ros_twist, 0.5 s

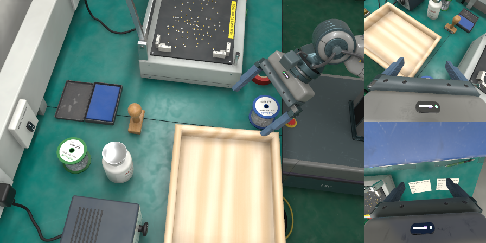R 724 -239 180, 0 0 -100, 0 -100 0, 110. L 438 391 106, 58 34 -74, 55 -84 5, 110. Camera 550 843 808, 4 -49 -87, -99 -13 3

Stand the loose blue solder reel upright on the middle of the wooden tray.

right_twist: {linear: {x: 0.000, y: -0.001, z: 0.000}, angular: {x: 0.00, y: 0.00, z: 0.00}}
right_gripper: {position: 0.110}
left_twist: {linear: {x: -0.044, y: -0.051, z: -0.010}, angular: {x: 0.16, y: -0.11, z: 0.38}}
left_gripper: {position: 0.110}
